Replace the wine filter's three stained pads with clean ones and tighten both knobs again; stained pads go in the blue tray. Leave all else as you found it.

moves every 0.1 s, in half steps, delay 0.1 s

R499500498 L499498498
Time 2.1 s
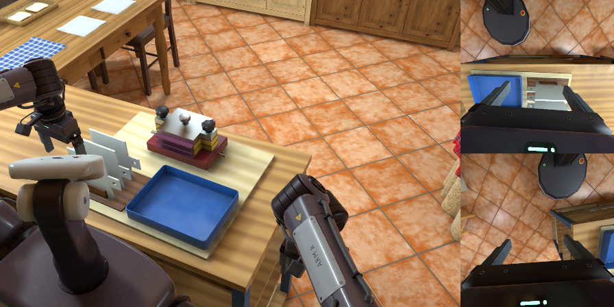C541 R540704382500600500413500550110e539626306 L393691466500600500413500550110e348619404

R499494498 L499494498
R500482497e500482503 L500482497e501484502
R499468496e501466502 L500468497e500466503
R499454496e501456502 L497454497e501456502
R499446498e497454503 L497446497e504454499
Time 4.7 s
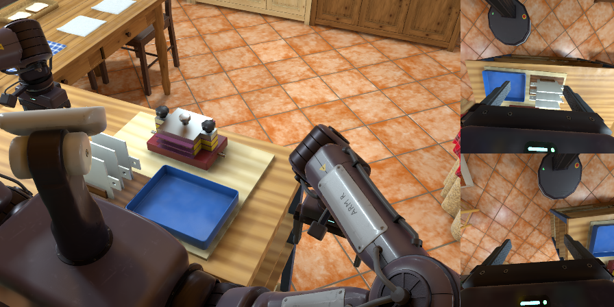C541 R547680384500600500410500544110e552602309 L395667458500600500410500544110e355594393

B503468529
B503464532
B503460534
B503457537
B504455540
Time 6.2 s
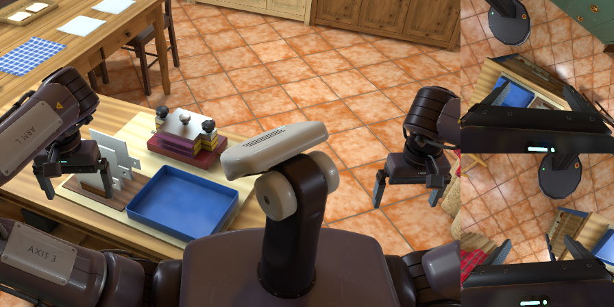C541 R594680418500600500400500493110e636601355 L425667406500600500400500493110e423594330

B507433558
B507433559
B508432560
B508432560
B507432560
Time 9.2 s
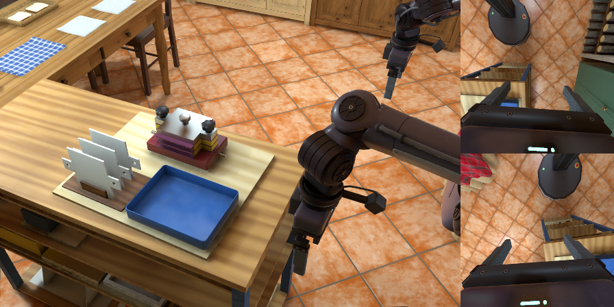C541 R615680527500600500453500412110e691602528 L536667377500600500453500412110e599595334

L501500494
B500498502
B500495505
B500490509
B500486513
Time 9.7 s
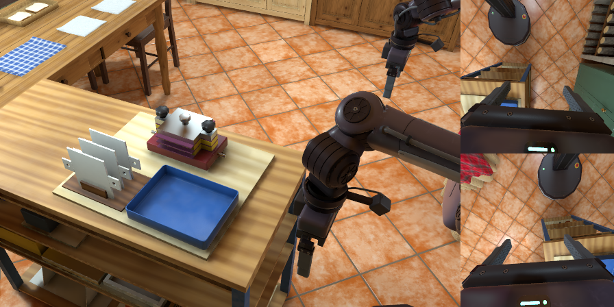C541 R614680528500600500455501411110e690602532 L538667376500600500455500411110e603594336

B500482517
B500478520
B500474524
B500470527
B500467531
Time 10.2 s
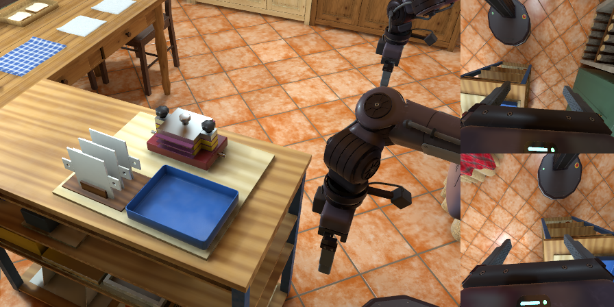C541 R611680536500600500463500407110e686602546 L548667379500600500463500407110e616594343

B500464534
B501460537
B501456540
B501453543
B501451546
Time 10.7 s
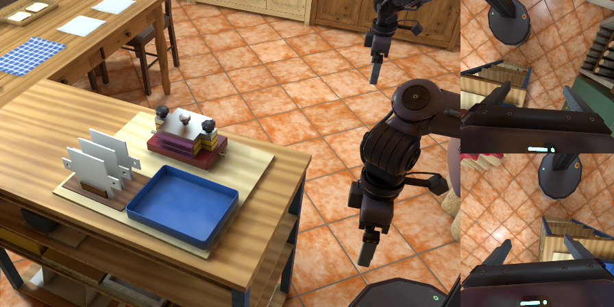C541 R604680549500600500477500403110e677602570 L565667384500600500477500403110e637594359

B501448548
B501445551
B502443553
B502441555
B502439557
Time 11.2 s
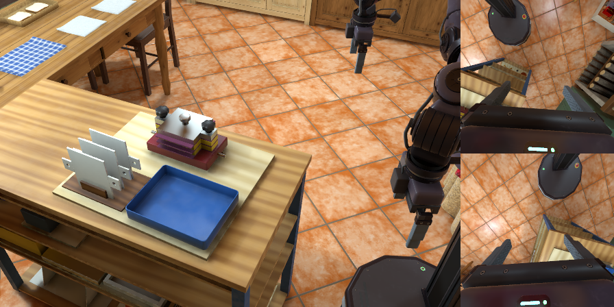C541 R593680564500600500496500400110e659601599 L587667395500600500496500400110e662594385

B502437558
B502436560
B502435561
B503434562
B503433562
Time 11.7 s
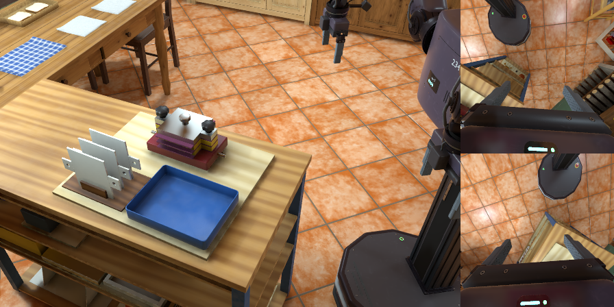C541 R575680579500600500520500402110e632601628 L609667413500600500520500402110e684594420

B502432563
B502432563
B503432563
B503432563
B502432563
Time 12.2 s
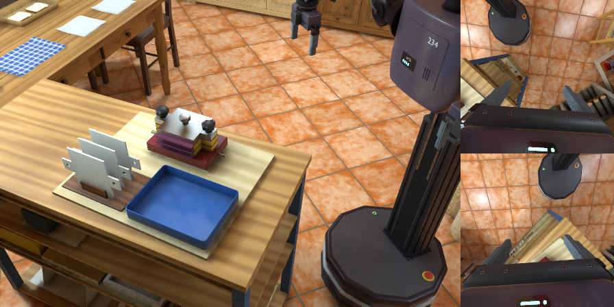C541 R553680590500600500543500410110e596601651 L626667437500600500543500410110e698594462

B502433562
B503434561
B503436560
B502438559
B502439557
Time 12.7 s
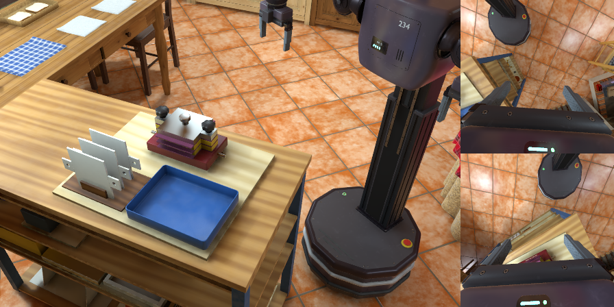C541 R530680594500600500563500422110e558601664 L637667463500600500563500422110e701594504

B502440555
B501442553
B501445551
B501448549
B501451546
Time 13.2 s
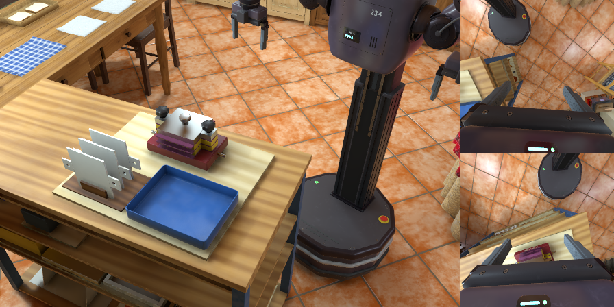C541 R510680595500600500577500437110e523601668 L641667487500600500577500436110e696594541

B501453544
B501456541
B501460538
B500463534
B500466531
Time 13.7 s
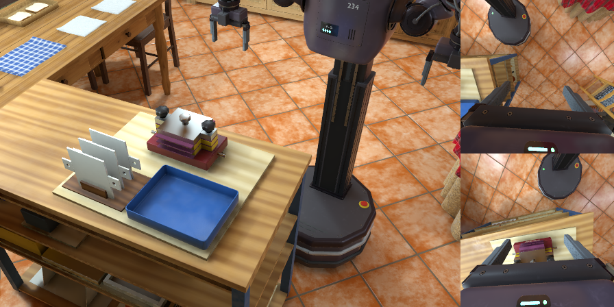C541 R495680591500600500586500449110e497601667 L641667505500600500586500449110e687594567

B500470528
B500474524
B500478520
B500482517
B500486513
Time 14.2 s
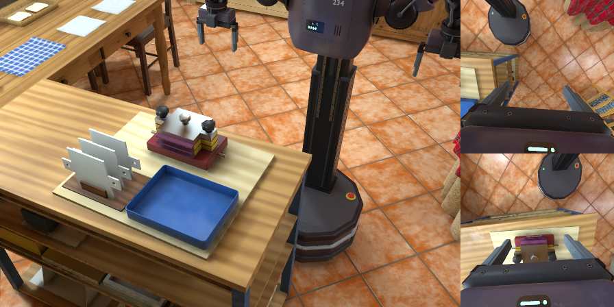C541 R487680589500600500590500457110e482602664 L640667516500600500590500457110e680594581

B500490509
B500494506
hold
hold
hold
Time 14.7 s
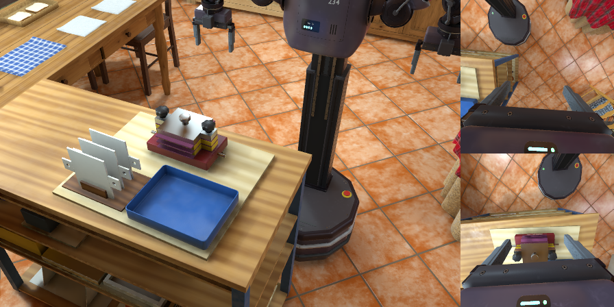C541 R485680588500600500591500459110e479602663 L639667518500600500591500459110e678594584

B500497502
B501490506
B502480510
B503471515
B504462520
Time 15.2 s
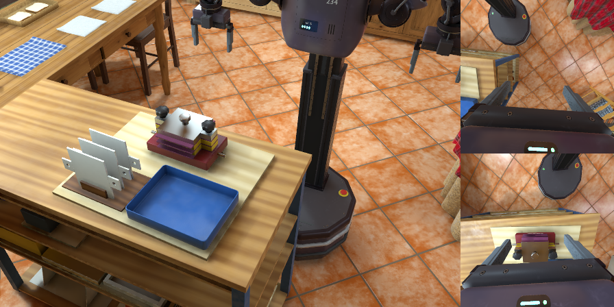C541 R482680587499600500592501461110e474602663 L638667521499600500592501461110e675594587

B505455524
B506449526
B506445529
B507441531
B507440532
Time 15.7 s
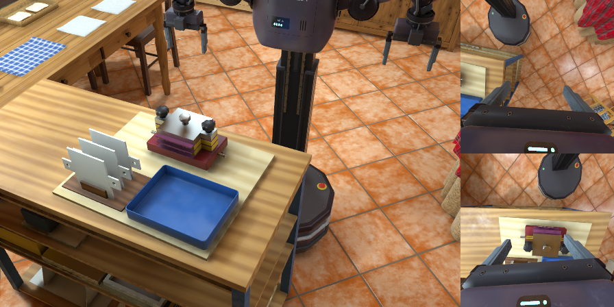C541 R458680584500600500596500471110e441602658 L620667536500600500596500471110e649594607

B507439533
B507440532
B507443530
B506448528
B505453525
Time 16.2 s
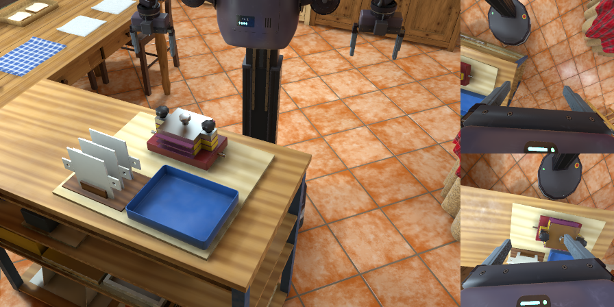C541 R432680578500600500599500483110e408601649 L599667550500600500599500483110e621594623

B504460521
B503468517
B503477513
B502486508
hold
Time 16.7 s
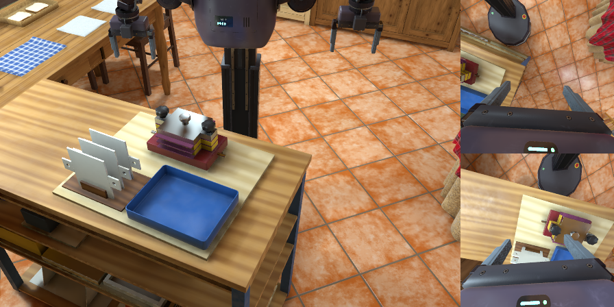C541 R421680574500600500599500489110e392601643 L589667555500600500599500489110e606595630

hold
hold
hold
hold
hold
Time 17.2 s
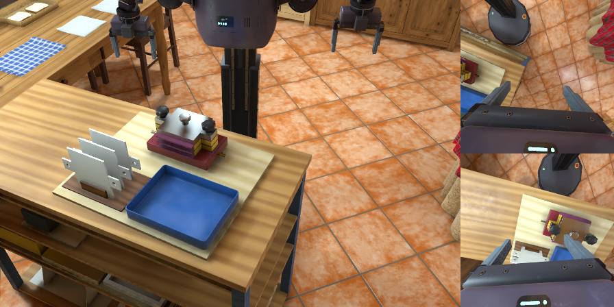C541 R422680574500600500599500489110e392602643 L590667555500600500599500489110e606595630

hold
hold
hold
hold
hold
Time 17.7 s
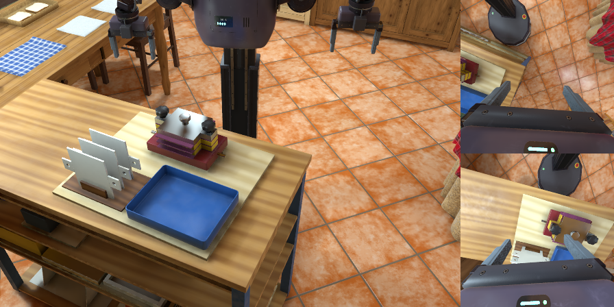C541 R422680574500600500599500489110e392602643 L590667555500600500599500489110e606594630

L500500503
L501502504498502504500
L504506505498506507500
L507508505498508510500
L506512508499508511500
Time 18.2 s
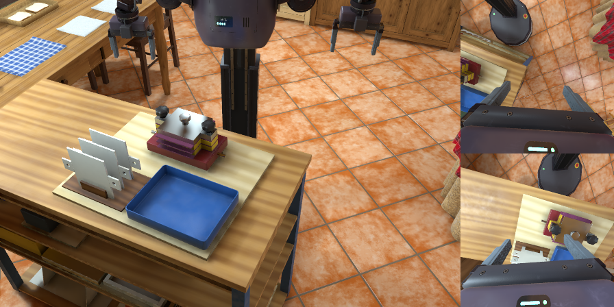C541 R421680574500600500599500489110e392602643 L590668556496600499599504486110e608596631

L506516508498510514500e532530505
L503520507497512515500e538540506
L499522506494516518500e536542507
L495526507493520521500e538546506
L489530506495522522500e540554502
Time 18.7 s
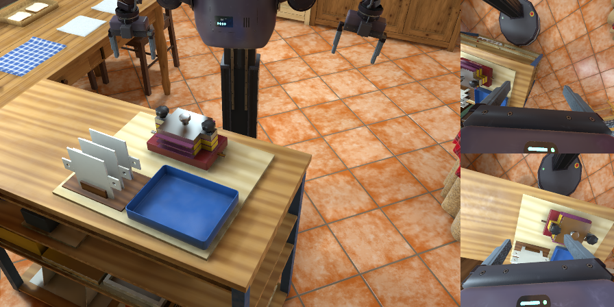C541 R422680574500600500599500489110e392601643 L591674557479598497594520471110e618608634

L483534504493524523500e540560499
L474536500490528526500e539566494
L464536500487534526500e537572488
L453536496486538527500e535576480
L444534491484540528500e532580469
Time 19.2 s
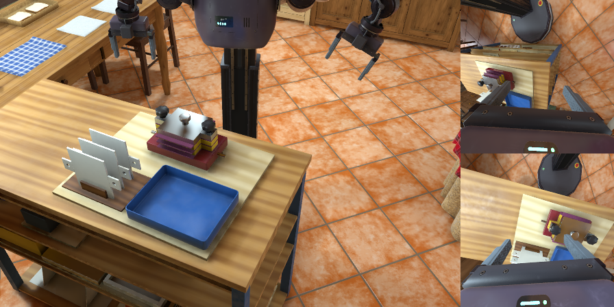C541 R422680574500600500599500489110e392602643 L583685556454589498574536443110e629627632

L433528487481542531500e526580462
L424522482477544532500e518580455
L414516476474548531500e512576442
L406508475471550531500e505572429
L399500473467550532500e496570424
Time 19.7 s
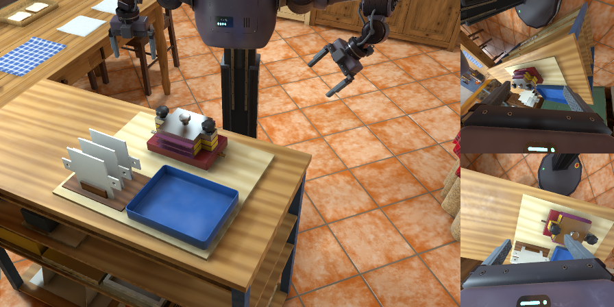C541 R422680574500600500599500489110e392602643 L561691550431572506529535411110e633648618

L392492474463552530500e485562417
L387488478463552527500e475546408
L381482483460554527500e467530401
L378482492460556524500e456516400
L379480499458556521500e447504402
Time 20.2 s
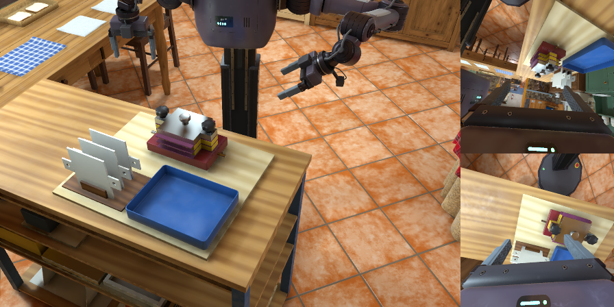C541 R422680574500600500599500489110e392602643 L530688544421557523473501404110e625659593

L381482508458554518500e441492407
L386486517458554515500e434478412
L394490524456554512500e429466418
L403496526455554508500e423456426
L412502527457554504500e416444434
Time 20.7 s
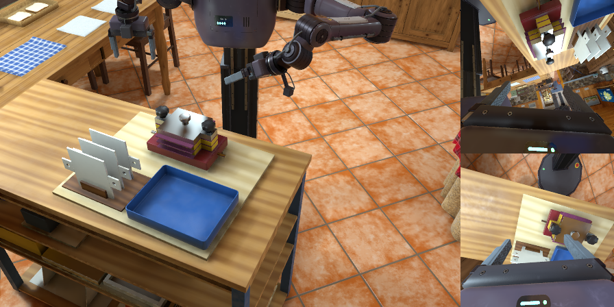C541 R421680574500600500599500489110e392601643 L501685547429559539434464434110e611654573

L420508528458552503500e415436448
L432512527459550500500e415428461
L445518524459548497500e416426472
L457524517459548494500e415430481
L468526508461546493500e417430492
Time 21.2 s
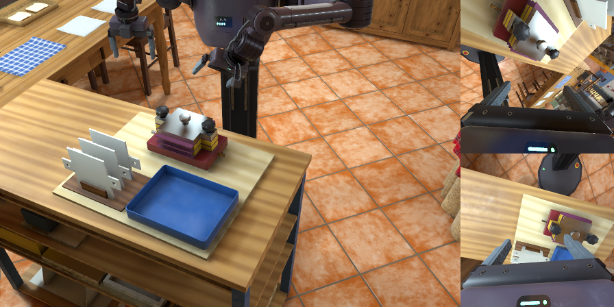C541 R421680574500600500599500489110e392602643 L481690554453578542413450497110e583632559

L476526502464542490500e420430503
L485526494464538488500e423436510
L493522488464536488500e428442516
L499518483467536488500e434446520
L502516478472532487500e438450524
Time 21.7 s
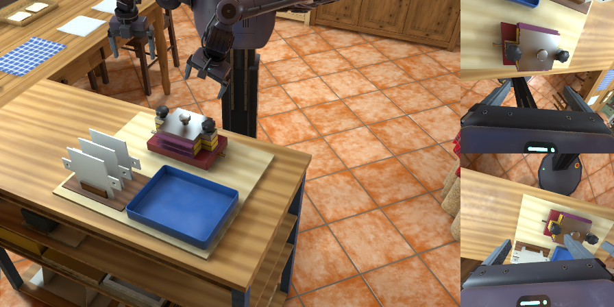C541 R421680574500600500599500489110e392602643 L476696551477594527417467544110e563615562

L507512474473528486500e442458526
L509508473474526487500e447464527
L510504474477522488500e454468526
L511502476481518489500e459474525
L511498476484516490500
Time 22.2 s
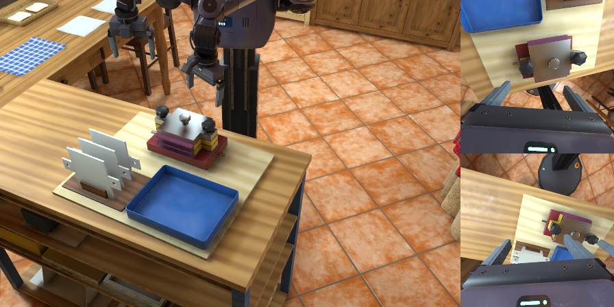C541 R421680574500600500599500489110e392602643 L478699543493599509427489568110e550605570

L511496478487514490500
L509498485489510493500
L507498492492506496500
L506498495496504498500
L504498499499502498500
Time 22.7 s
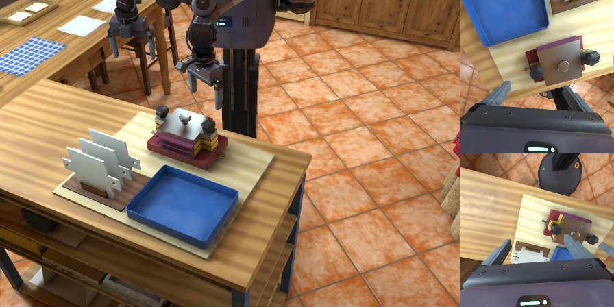C541 R421680574500600500599500489110e392602643 L479698539500600500433499574110e546602573

hold
hold
hold
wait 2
L505498503
hold
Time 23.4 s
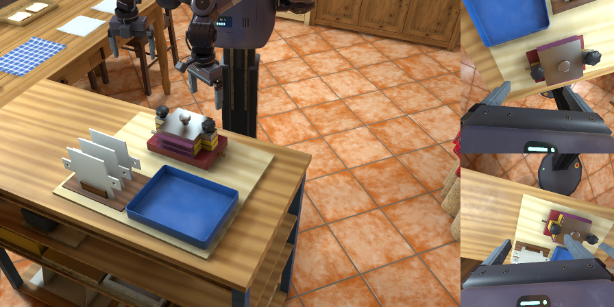C541 R421680574500600500599500489110e392602643 L479698539500600500434500575110e545602573

L504498505
hold
hold
L504500502500510500500
L504502502500524500460
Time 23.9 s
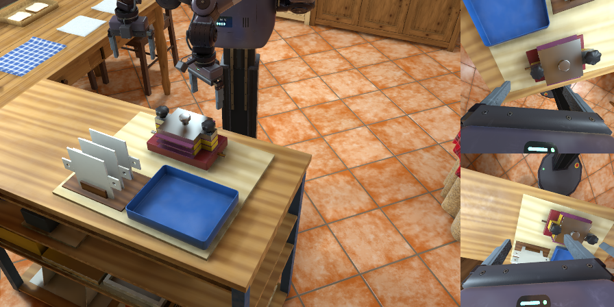C541 R421680574500600500599500489110e392602643 L480698539500600500436500577110e546602573

L503506503500544500460
L501508502500564500460e484490515
L501510502498582501500e482486519
L501512502498594501500e481488518
L504514502500598500460e481492515
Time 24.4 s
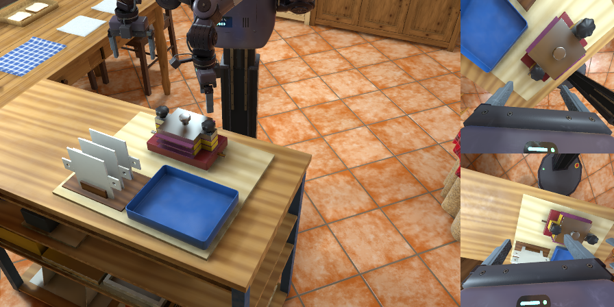C541 R421680574500600500599500489110e392602643 L479701539500600500496500600084e542599577

L504514502500600500474e487500506
L501512502500600500500e493508495
L501514502500600500500e497512487
L503514503501600502500e497512487
L504516502500598500500e493508495
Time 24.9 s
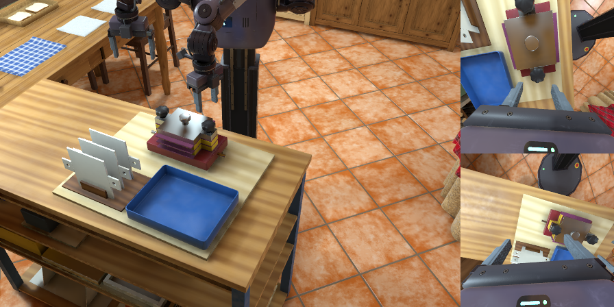C541 R421680574500600500599500489110e392601643 L480705539500600500579500561058e541599577

L503520500500588500500
L501528502500572500500
L503538503500550500500
L503542503500528500500
L503536503498512501500
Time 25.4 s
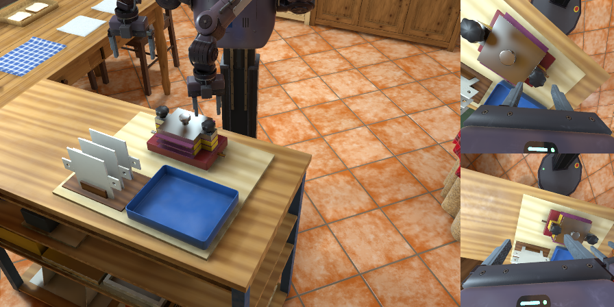C541 R421680574500600500599500489110e392602643 L480714539500600500600500506058e536602577

L504524502
L504510502500500500500
hold
hold
hold
hold
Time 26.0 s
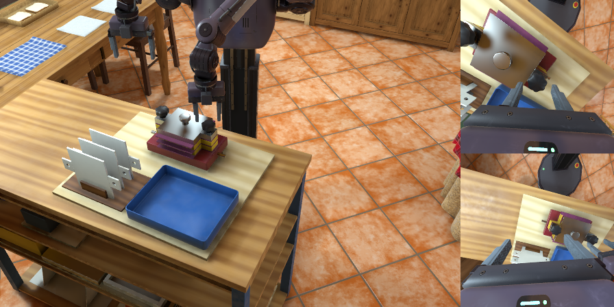C541 R421680574500600500599500489110e392602643 L480718539500600500600500505058e535603575

R501498502
R500498503499502498500
R495496504497506497500
R491496505497508497500e494506512
R488496504496510495500e494506515
R485496504495514494500e491512520
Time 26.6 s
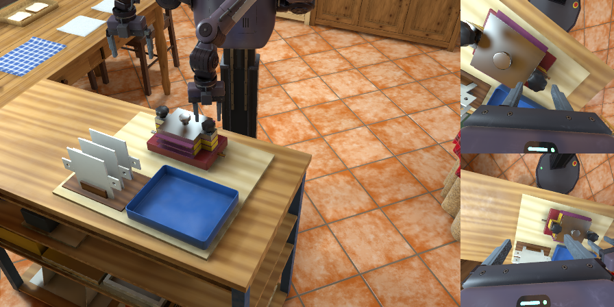C541 R419680574502600498599497484110e390604647 L480718539500600500600500505058e535603575

R483498504494516492500e486520524
R483498504492516491500e486526527
R484500505493518488500e484530528
R485502507493518485500e481534528
R487504506493518485500e480538526
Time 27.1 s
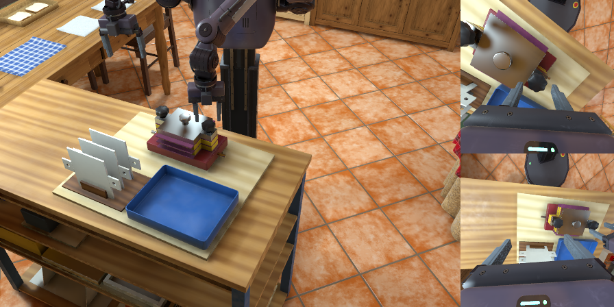C541 R414680575512599491594486469110e386612655 L480718539500600500600500505058e535603575

R490508503492518483500e480544523
R496512501493518482500e479550522
R502512499495516481500e478552515
R507514497495514478500e479556509
R513516494495510478500e478558505
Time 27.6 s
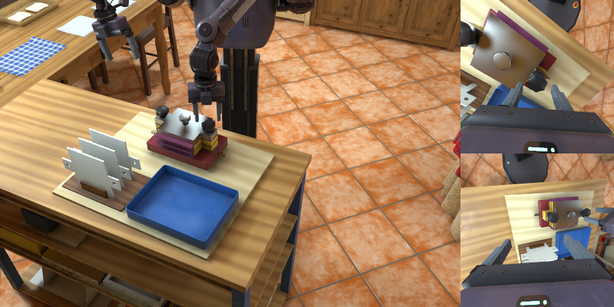C541 R412683574527595482584467456110e380626661 L480718539500600500600500505058e536603575

R519518492498508478500e478558495
R527518489499506480500e477558488
R533518487499504480500e481558479
R539516484501502482500e482554474
R544514485500498484500e484550467
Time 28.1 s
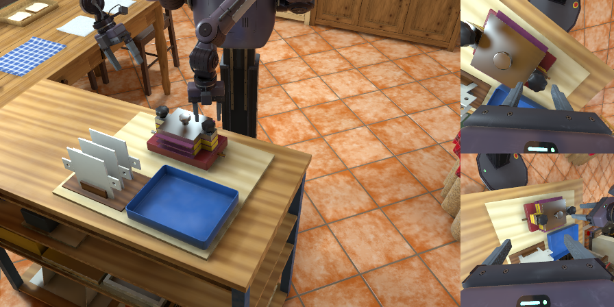C541 R418688571545587478572450452110e375642658 L480718539500600500600500505058e536603575

R546512484502496486500e486544460
R549510484502494490500e488534453
R547510485504492492500e488526450
R546508487503492495500e492518452
R544506488503492497500
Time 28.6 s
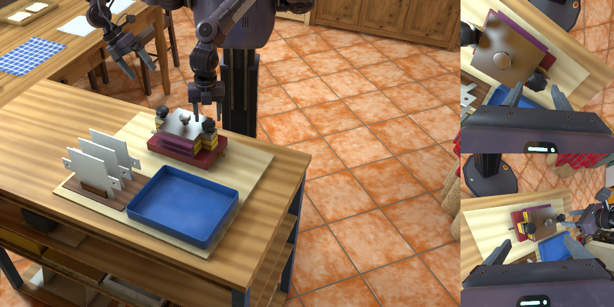C541 R430692566555582483569444454110e372650647 L480718539500600500600500505058e536603575

R542506492503492500500 L503500503
R538504493504492502500e498506453
R532504495504492505500e501490456 Le496502498
R526504494503492507500e502482460
R523504494502494509500e504484461
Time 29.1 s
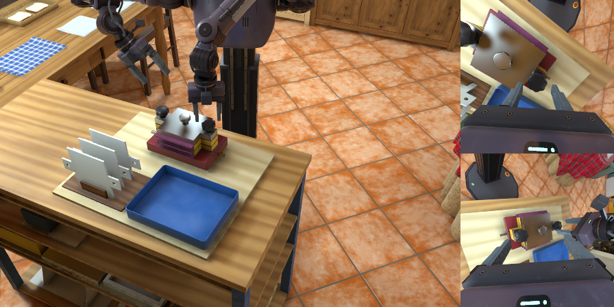C541 R440694563555583490573447457110e372650635 L480718539500600500600500505058e535603575

R520502497503494510500e503480462
R514502499503496507500e505482471
R509502498503498507500e503486475
R507502499502498509500e504486476
R506500501501498507500
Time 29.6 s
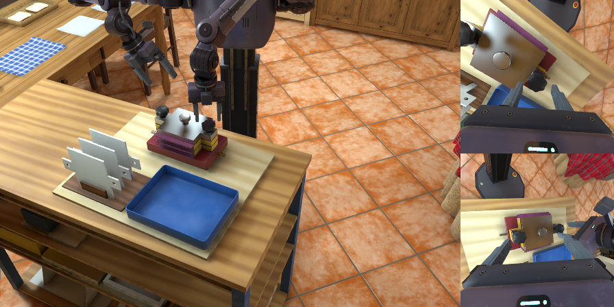C541 R443695562549587495578453459110e373647629 L480718539500600500600500505058e535603575

R504500502501498504500
R504500502500498503500e504488492
R503500500500500503500
hold
hold
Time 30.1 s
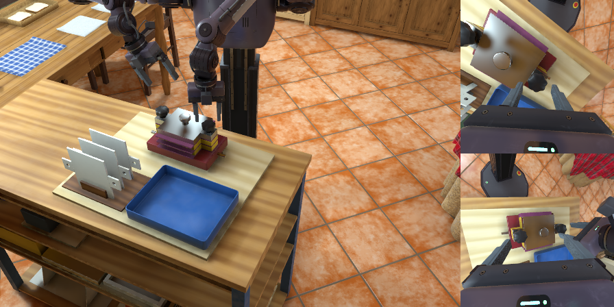C541 R444695561545589496581457459110e373644626 L480718539500600500600500505058e535603575

hold
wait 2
R504498505
R507496505
hold
R503498503
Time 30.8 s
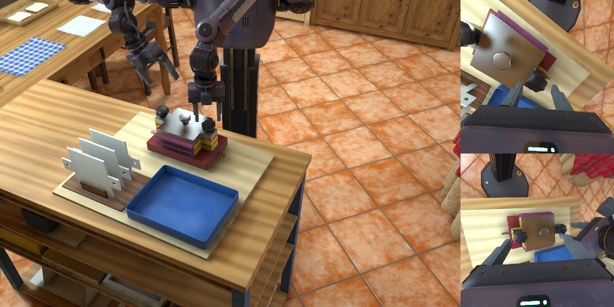C541 R444695561545589496581457459110e373644626 L480718539500600500600500505058e535603575

hold
hold
R504500502498496501500
R511502501498490507500
R516504500496480514500e512468467
R517508499493468521500e519452457
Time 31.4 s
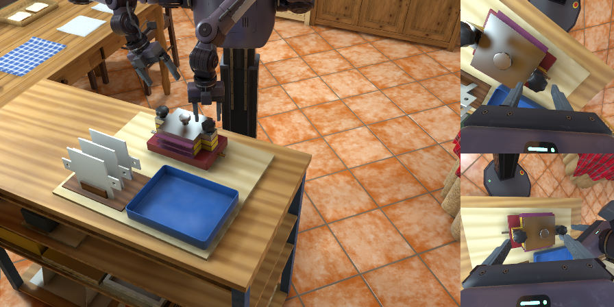C541 R445696561541591498586461467110e374641623 L479718539500600500600500505058e535603575

R513508500491462527500e528442449
R500508500493460533500e535428451
R486506498493464536500e541422462
R475502497493468536500e543424473
R470498498494474531500e537438483
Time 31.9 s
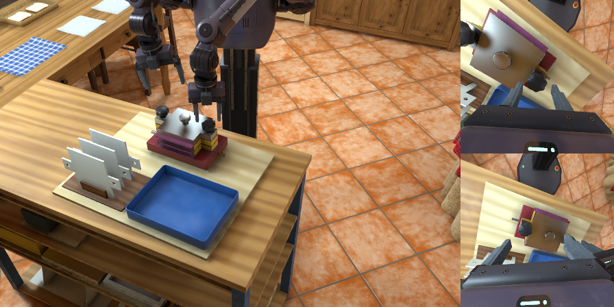C541 R443698560511599501599489502110e384622612 L480718539500600500600500505058e535603576

R476496499498484522500e528456490
R486498501500492513500e518476493
hold
R501498502498500501500
R504498502
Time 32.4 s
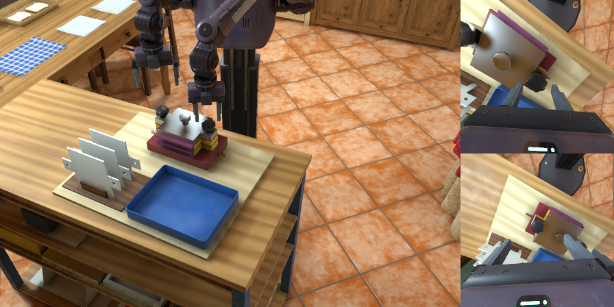C541 R439698560500600500599500510110e388615611 L480718539500600500600500505058e535603576

hold
R504502502
R503512503500502500500
R503528503500504500460
R504546502500506500460
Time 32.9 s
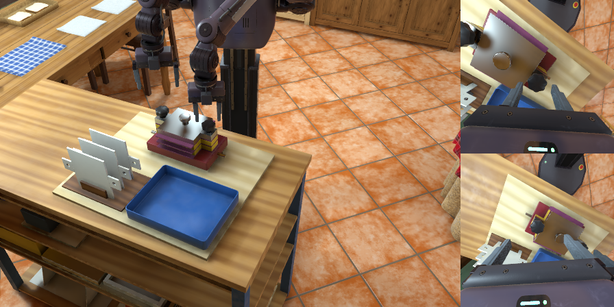C541 R440701560500600500600500508110e388617610 L480718539500600500600500505058e535603576

R504558502500506500460
R504564502500506500500
R504560505500504500463e501518479
R504542505e502510486
R503522503
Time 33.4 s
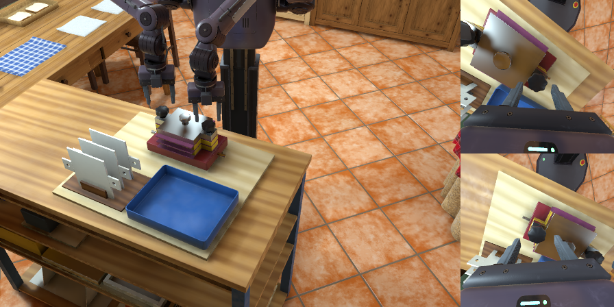C541 R440717560500600501600500504070e388622605 L480718539500600500600500505058e535603576

hold
hold
hold
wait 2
R503504500 L501504502
R503510500 L503510503
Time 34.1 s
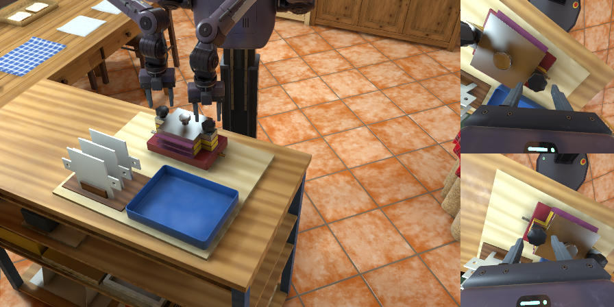C541 R440718560500600500600500504057e388623605 L480718539500600500600500505058e535603575

R501520502 L504520502e499518483
R501526502498498501500e497520487 L504526502e502528473
R504528502e493532485 L503528500
R503526503e496524488 L503526500
R501520502 L501520502
